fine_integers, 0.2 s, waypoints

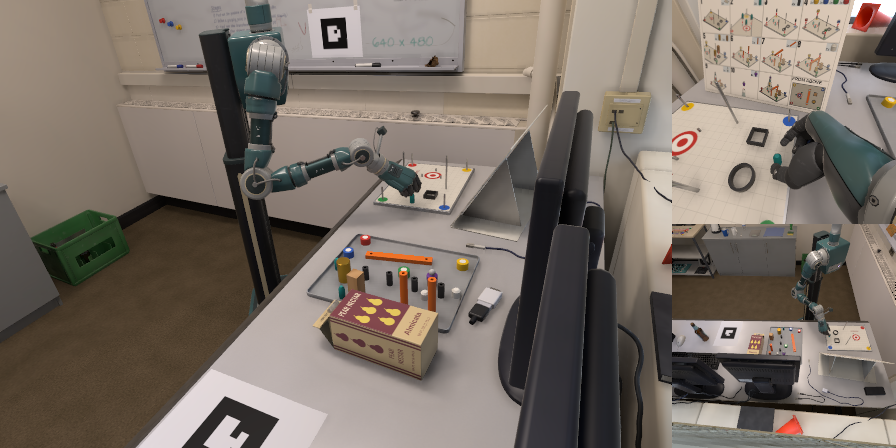R 455 -225 806, 33 48 -81, 78 -62 -5, 18, tips 15 24 124, 15 70 126, 7 43 74, -10 40 66, -22 39 60. Base. Camera 174 -1490 1420, 2 87 -49, 99 -8 -10
45488,-22547,80614,-24671,-11673,-7541,1772,1494,2365,12418,1543,6985,12569,669,4288,7354,-962,4007,6618,-2164,3892,6002,0,0,0

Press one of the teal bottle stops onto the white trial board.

45712,-22247,80642,-25786,-13499,-4838,1766,1491,2366,12418,1533,6971,12565,667,4296,7373,-967,4012,6614,-2153,3898,5999,-13,-4,1
